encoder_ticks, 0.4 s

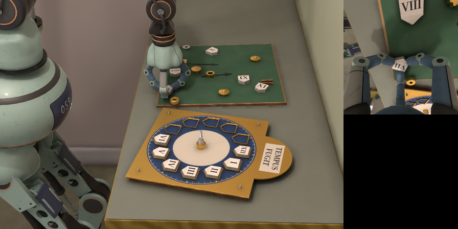R joints -5 26 129 -2 19 34, 352 36 11, -1 0 -100, 89 -45 -1, 28, tips 0 -22 132, 19 11 132, -19 10 132. Torso joints 287. Base. Camera 597 -1147 781, -16 80 -57, 99 16 -5
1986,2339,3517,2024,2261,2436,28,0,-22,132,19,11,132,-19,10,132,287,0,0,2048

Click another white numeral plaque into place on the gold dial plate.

1986,2330,3518,2025,2270,2435,13,0,-18,130,11,7,127,-10,6,127,287,0,0,2048
